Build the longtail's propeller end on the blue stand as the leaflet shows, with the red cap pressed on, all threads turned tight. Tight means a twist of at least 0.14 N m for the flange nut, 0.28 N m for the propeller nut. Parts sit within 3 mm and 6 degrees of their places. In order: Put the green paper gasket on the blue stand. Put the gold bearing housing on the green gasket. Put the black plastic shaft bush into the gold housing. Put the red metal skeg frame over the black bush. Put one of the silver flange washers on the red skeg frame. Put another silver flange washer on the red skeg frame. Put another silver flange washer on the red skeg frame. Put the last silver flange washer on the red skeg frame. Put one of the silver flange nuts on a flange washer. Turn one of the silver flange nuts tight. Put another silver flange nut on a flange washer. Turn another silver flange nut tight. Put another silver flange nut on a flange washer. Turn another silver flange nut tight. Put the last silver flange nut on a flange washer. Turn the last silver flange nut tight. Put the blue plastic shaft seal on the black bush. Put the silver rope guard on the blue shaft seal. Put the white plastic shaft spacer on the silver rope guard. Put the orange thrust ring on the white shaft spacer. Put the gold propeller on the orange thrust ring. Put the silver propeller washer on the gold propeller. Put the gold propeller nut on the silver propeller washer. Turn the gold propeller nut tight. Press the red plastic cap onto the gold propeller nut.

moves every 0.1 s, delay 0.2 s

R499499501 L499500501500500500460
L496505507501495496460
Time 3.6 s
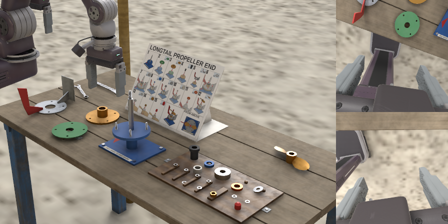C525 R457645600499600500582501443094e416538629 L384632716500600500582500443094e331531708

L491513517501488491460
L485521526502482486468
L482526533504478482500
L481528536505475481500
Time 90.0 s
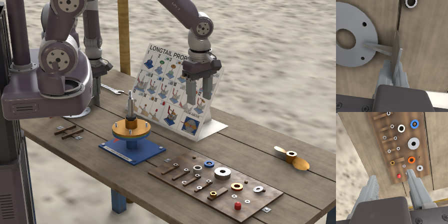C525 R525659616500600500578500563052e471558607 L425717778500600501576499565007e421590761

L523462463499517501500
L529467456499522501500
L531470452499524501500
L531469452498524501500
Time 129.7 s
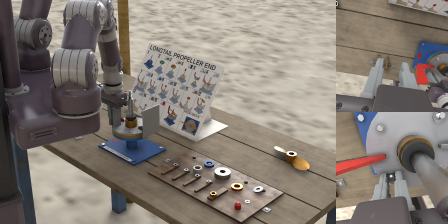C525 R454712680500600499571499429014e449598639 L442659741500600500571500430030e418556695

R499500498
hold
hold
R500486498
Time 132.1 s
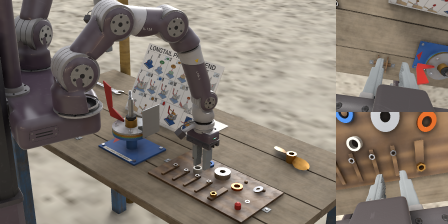C525 R534716610499600500571501429028e505597597 L442659741500600500571500430030e417556695

R555516466
R550514469
R540511474
R523506485500499498500
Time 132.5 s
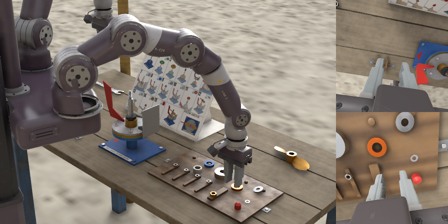C525 R559724595499600500571501429028e515611586 L442659741500600500571500430030e417556695

R508502494
R501499499500500499500
hold
hold
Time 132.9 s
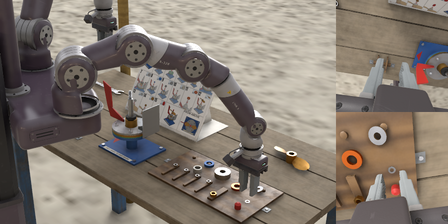C525 R563725592500600500571500430028e516616583 L442659741500600500571500430030e417555695

hold
hold
hold
R499499500
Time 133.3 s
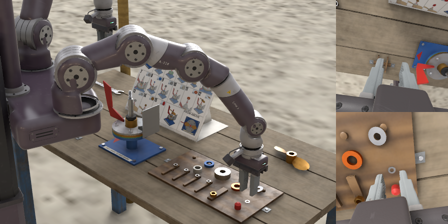C525 R563725592500600500571500430028e516616583 L442659741500600500571500430030e417556695

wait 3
R499510499500500500495
R498521499
R498523499
R499517500
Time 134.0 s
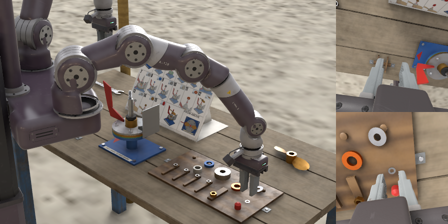C525 R562730592500600500571500430023e516620584 L442659741500600500571500430030e417556695

R500509500
hold
R500501499
hold
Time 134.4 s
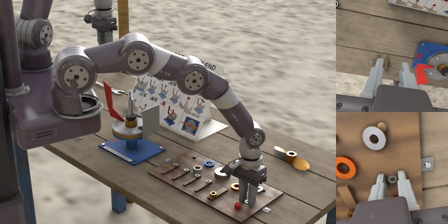C525 R562734592500600500571500430023e516625584 L442659741500600500571500430030e417555695

R499501499500500500477
hold
hold
hold
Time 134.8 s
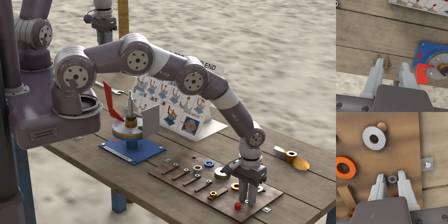C525 R562734592500600500571500430015e516625584 L442659741500600500571500430030e418556695

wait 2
R498487502
R494474507500499499500
R483466522500497500500
R471465537500495501500
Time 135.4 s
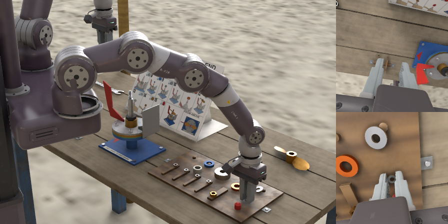C525 R561728595501600500572499431015e516619585 L442659741500600500571500430030e417556695

R466465546500494501500
R465466547501494501500
R465467547501494501500
R465466547500494501500
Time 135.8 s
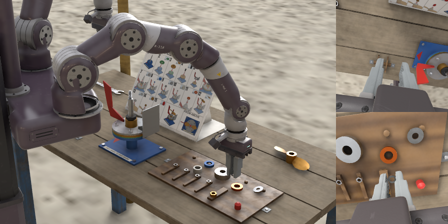C525 R549715611501600500577499436015e509602596 L442659741500600500571500430030e417556695

R465466547500494501500
R465466547501494501500
R465467546501494501500
R465467546500494501500
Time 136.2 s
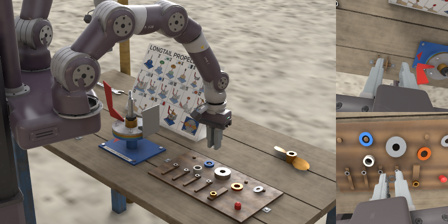C525 R534700634501600500583499444015e498589607 L442659741500600500571500430030e418556695

R464467547500494501500
R463469547501494501500
R462471547501494501500
R461474547500494501500
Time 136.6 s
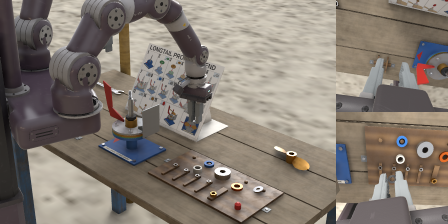C525 R519687654501600500587499451015e487580616 L442659741500600500571500430030e418556695

R459477548500494501500
R457482547501494501500
R454490546501494501500
R452498545501494501500
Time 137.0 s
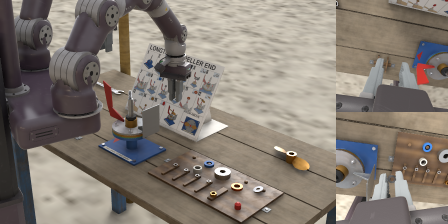C525 R502678674501600500591499459015e475578625 L442659741500600500571500430030e418556695

R451511540501493501500
R451523534501493501500
R455536525501494500500
R460545518501495500500
